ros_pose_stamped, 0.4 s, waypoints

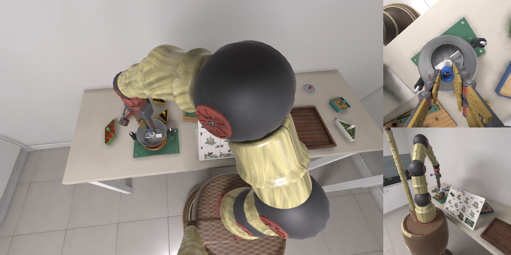R 398 368 203, 0 -1 -100, 51 86 -1, 23. Camera 39 192 871, 46 -3 -89, -5 -100 0
pose: {position: {x: 0.3985, y: 0.3679, z: 0.2033}, orientation: {x: 0.266, y: 0.964, z: -0.003, w: 0.001}}
gripper: {position: 0.0234}

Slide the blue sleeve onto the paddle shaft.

pose: {position: {x: 0.3988, y: 0.3677, z: 0.1667}, orientation: {x: 0.266, y: 0.964, z: -0.002, w: 0.002}}
gripper: {position: 0.0000}
